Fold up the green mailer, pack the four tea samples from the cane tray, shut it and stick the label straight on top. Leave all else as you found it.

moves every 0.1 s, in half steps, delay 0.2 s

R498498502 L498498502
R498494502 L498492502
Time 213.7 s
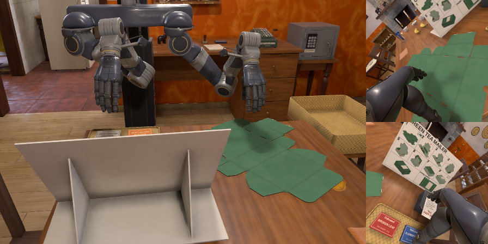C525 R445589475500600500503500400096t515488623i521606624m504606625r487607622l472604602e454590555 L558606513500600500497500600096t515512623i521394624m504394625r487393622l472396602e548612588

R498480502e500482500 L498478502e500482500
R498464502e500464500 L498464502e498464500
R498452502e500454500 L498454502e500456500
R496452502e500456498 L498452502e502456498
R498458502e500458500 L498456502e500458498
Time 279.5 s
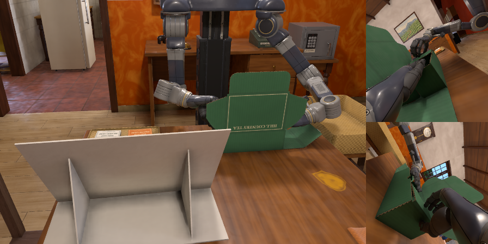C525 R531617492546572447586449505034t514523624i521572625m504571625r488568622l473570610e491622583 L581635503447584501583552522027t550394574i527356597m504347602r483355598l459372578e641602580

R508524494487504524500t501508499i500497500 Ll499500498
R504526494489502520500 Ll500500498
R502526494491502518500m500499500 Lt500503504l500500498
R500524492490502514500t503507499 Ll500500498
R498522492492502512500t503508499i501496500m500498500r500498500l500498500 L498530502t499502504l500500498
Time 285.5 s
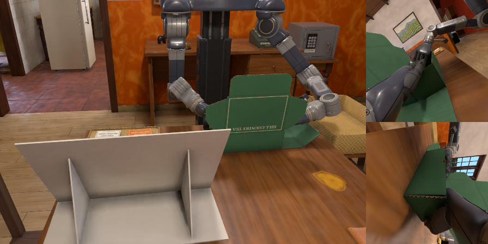C525 R528631489508571430599490501005t507537621i521555622m505559623r487560621l472563610e490622591 L581634505447585500583551521027t550394574i527356597m504347602r483355598l460377586e642602581

R500528498t502498500i500505500m501504500r500505500l500504500 L488510496
R498522498t503496500i500506501m500506501r500507500l500507500 L486512496t503501501l499499498
R498516498t506494502i500507502m500506502r500506500l500507500 L486514496
R496510498490496496500t508492502i500507502m499505502r500504501l500504500 L486516498l499499498
R496500498t505495502i500506502m500503501 L486516498
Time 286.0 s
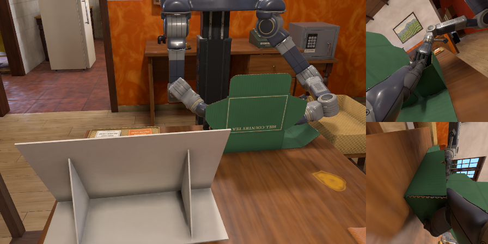C525 R529632489511572431599489504017t508530622i521561623m505564623r487567621l472569610e490623590 L579634504447585500583552521028t552395575i527356597m504347602r483355598l461378586e641603581

R496476498i500504501m500502501 L490516498l499499497
R498450498 L494516500l498499497
R500432498t501500500i500501500 Lt500501501l498498496
R500428502498500500500m500501500 L498512502l498498495
R504436504504506500500i500501500 L498504502t501502501l498497494
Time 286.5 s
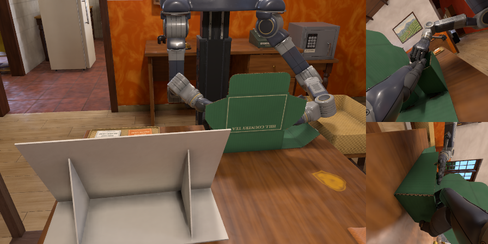C525 R529624488512570429599488505029t514524624i521568625m504569625r487569622l472572610e490623589 L576635504447585500583552520028t553395574i527356597m504347602r483355598l461378586e640603580

R512450506510514500500 L500492502t503502501l498497494
R518466507514520502500 L502474502t504502501l498497493
R520476511518524501500r500498500l501497499 L504460504t504501500l500497495e514486500
R520482513520528499500t501508499i500497500m500498500 L510460508t502500500l501499499e518486501
R518486511520530497500t500503500m500497500l500498500 L514466510t500499499l501500501e514488506
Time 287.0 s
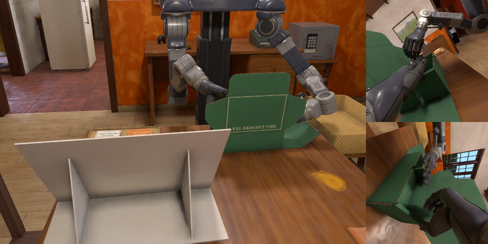C525 R531610490504575434599489493030t515524624i521569625m504569625r487569622l472572610e491622579 L577631504448585501583551521030t555397575i527356597m504347602r483355598l459375582e641603580

R518490509520528495500t500509498i500496499m500497499 L516470509
R520492509520528495500t499498501i500501500m500499500 L520472509
R520492511522528495500t500502500i500499500m500499500 L520472509l500501502
R518492509520528495500t501508498i500495499m500497499 L520472509
R516492509520528495500t500498500i500500501m499500500 L518472509l500501501
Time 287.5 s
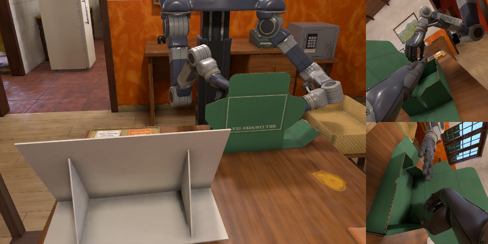C525 R537607493490587452593491464022t515530624i521567625m504567625r487567622l472569609e495620572 L582622506448585501583551521029t556396574i527356597m504347602r483355598l460375583e645600582

R514492510518524495500m500501501 L516476507l500499499
R510494506512516498500t499493502 L512484506l500499498
R504498504506510498500 L506490506l500499498
hold
Ll500501501
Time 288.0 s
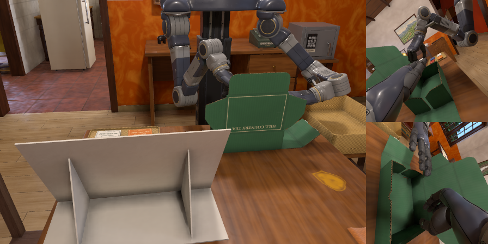C525 R541606495484594468583495444024t515528624i521566626m504567626r487567622l472569609e499617565 L586616507448585501583551521029t556396574i527356597m504347602r483355598l460377585e647598583

hold
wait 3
R498498504 L498498504
L498496506
hold
hold
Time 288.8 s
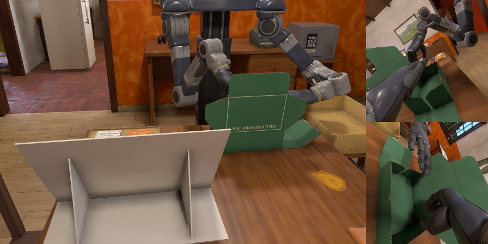C525 R540606495485594469582495443024t515527625i521566626m504567626r487567622l472569609e500617565 L587616508447585501583551521029t556396574i527356597m504347602r483355598l460377585e647598584

hold
Lt502501501i500501501
Lt517516510i498509509m500505505r500502502
Lt522544528i497517516m500519515r501510509l502502503
Lt503573543i495531523m500527518r503517515l505508509
Lt462589541i496523516m500536516r504528518l509515515
Lt442574522i498514508m500525509l510516514
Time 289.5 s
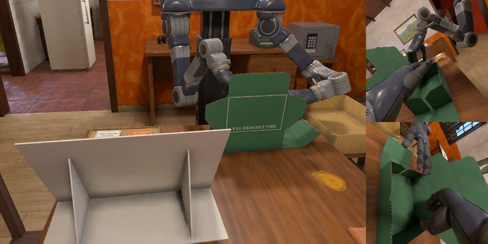C525 R541606496485594469582495443024t515527625i521566626m504567626r487567622l472569609e500617565 L587615508447585501583551521037t572412585i525365606m504354609r483359601l460378586e647598584

Lt456540506i499510504m500516504r502518508l507510508
Lt481521497m500507501r501510504l503504503
Lt492508497
R498500502502502500500 L500496500500498500500t494493500i500505501m500509500r500510501l501505503
R498502502504504498500 L504494500496496500500t495484501i500510500m500513500r500513500l501509505
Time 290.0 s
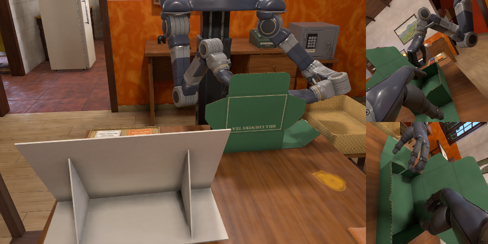C525 R541606496485594469582495443024t515527625i521566626m504567626r487567622l472569609e500617565 L587615508447585501583551521096t521508625i521396625m504392625r487390621l471396602e647598584

R500504500506508496500 L512490500492496500500t498484501m500512500
R502508500508516492500 L518484497486494500500t499488500i500506498m500512500r500511500l501509504e506500514
R504512498510520490500 L522480495482492501500t500490500i500507499m500512500r500512500l500510503e507500520
R506514498512522490500 L524478497480492503500t500490500i500511500m500512500r500512500l500511502
R504512498514522490500 L526476495480492503500t500490500i500512500m500512500r500511500l500512501
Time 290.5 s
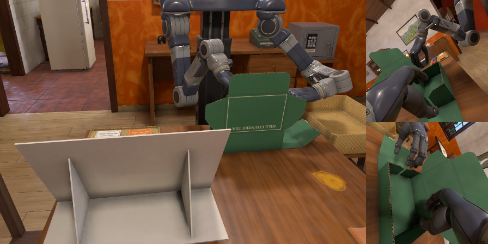C525 R541607496486596474578495437024t515527625i521566626m504567626r487567622l472569609e500617564 L589613507447585494582553521070t515494625i521409626m504408625r487406622l472405607e648598587

R504512498514522490500 L526478495480492501500t500491500i500512500m500512500r500512500l500511500
R504512498512522490500 L526478495480490501500t500491500i500512500m500512500r500512500l500511500
R504512500512522488500 L524478495480490503500t500501500i500502500m500501500r500507500l500506500
R502514500512522490500 L524480495482492503500t501491498i500505499m500503499r500506500l500506500
R502518498512520492500 L524484495482492503500t500496500i500504500m499504500
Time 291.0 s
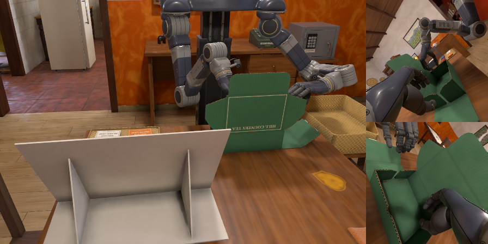C525 R543611495491599489562496422024t515527625i521566626m504567626r487567622l472569609e502617564 L597607505447581474580558517037t515479625i521427625m505428625r487426622l472425609e647600593

R502522498510516492500 L526488497482492503500t500490500i500511500m499511500r500506500l500505500
R502526500506512494500 L524496501484490503500t500496500i500503500m500501500r500503500
R500532502504508496500 L524506503486490502500t499500500i500502500m500502500r500503500e485514525
R498538502 L524512505486490502500t500499500i500502500m500501500r500504500l500504500e483516523
R498542502500502498500 L524518507486490504500t501488497i500508498m500506499r500503500e477520521
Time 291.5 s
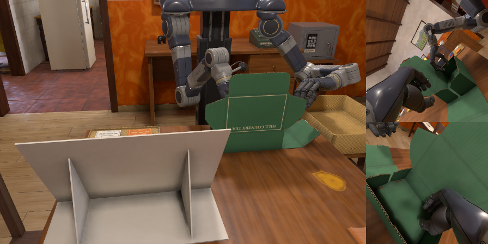C525 R544617495499600499548500412024t515527625i521566626m504567626r487567622l472569609e502617566 L604604503448573456577562514020t515470624i521436625m504435625r487435622l472432610e644604598

R498542502 L524520507488492504500t500498500i500502500m500502500
R498538502 L526520507490494502500t500491498i500505499m500503499
R498532500 L532520507494494502500t499504501i500499501m500501500
R498526502 L536518507496496500500t500497499i500502499
R498522502 L538518507t500504502i500498501m500500501
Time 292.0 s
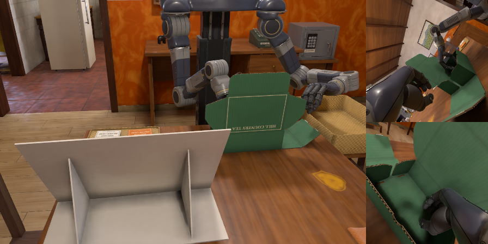C525 R544628495500600500546500411024t515527625i521566626m504567626r487567622l472569609e499620573 L612608504450566443574567512011t516465623i521440625m504438625r488438622l472436609e638609604

R498520502 L542518507
R498516500 L540516507e518486497
R498518502 L534514505
R496520502 L524510503
R496522502t501501500 L512506502
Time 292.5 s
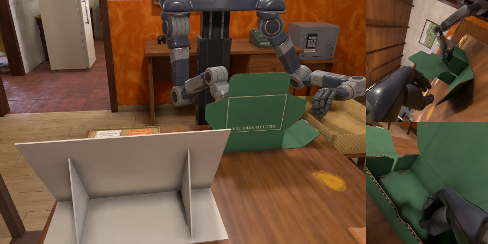C525 R545633495500600500546500411024t514527625i521566626m504566626r487567622l472569609e498621575 L623613505451564441573567512013t515467625i521439626m504439626r488438622l472436609e639608604

Ri501500500
hold
Ri501501500m499500500 L498498498
Rt501502500
hold
Ri500501500
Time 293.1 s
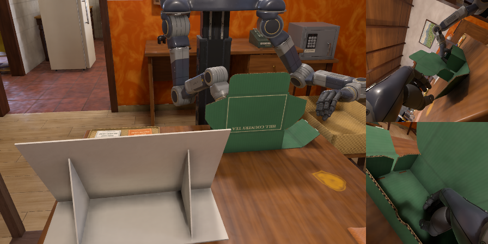C525 R544633495500600500546500411025t515526624i522566625m504566625r487567622l472569609e498620575 L627615506451564441573567512014t515467625i521439626m504439626r488438622l472436609e641607603

L498498498
Rt501503500i499501500m500501500
hold
Rt502503500
hold
Rm501500500 L498500498
L498508498502502500500
L498520498
L496538498506504502500
Rt502503500 L494552498508508502500
L490554496508508502500e505496482
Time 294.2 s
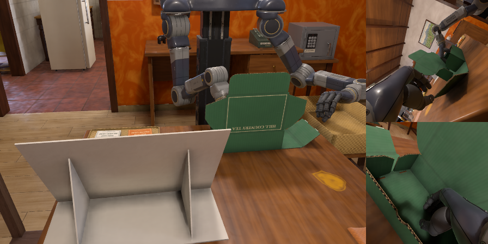C525 R545633495500600500546500411025t514527624i521567625m504567625r487567622l472569609e498620575 L627617505451565442573567512014t515467625i521439626m504439626r488438622l472436609e641607602

L482548495508506502500t500503500i500498500m500498500r500498500l500498500e504498486
Rt503504500 L468530495506504502500t500506500i500494500m500494500r500494500l500494500
Ri501500500 L456510493502502502500t500502500i500498500m500498500r500499500l500498500
L450498494500500504500t500508500i500491500m500492500r500492500l500492500
L444502494500500504500t500512500i501484500m501490500r500490500l500488500
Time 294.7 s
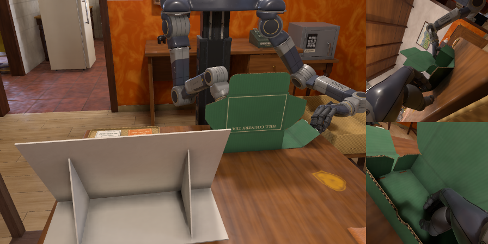C525 R545633495500600500546500411025t514527624i521567625m504567625r487567622l472569609e498621575 L623630505446567450572568513018t515470625i521437625m504436626r487435622l472434610e640607599

L442508492500502506500m501488500
L454498491498500510500i500494500m501488500r500493500
L458500493498500514500t500504500m500495500e482510501
Ri499500501 L458500493498500514500t500504499i500498500m500501500
Rt503503501 L462500495498500512500
